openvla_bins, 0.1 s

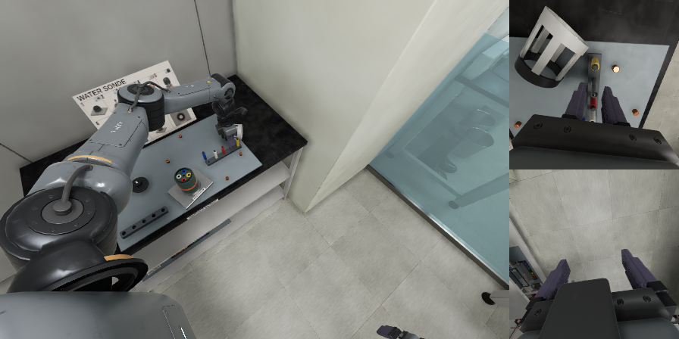R 414 522 604, 0 51 86, 58 70 -41, 94. L -115 -132 957, 0 51 86, 47 76 -45, 30. Base. Head 55 59. Camera 1623, 0 -51 -86

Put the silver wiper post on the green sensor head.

128 128 128 128 128 128 255 128 129 130 128 128 128 0 128 128 128 128 128
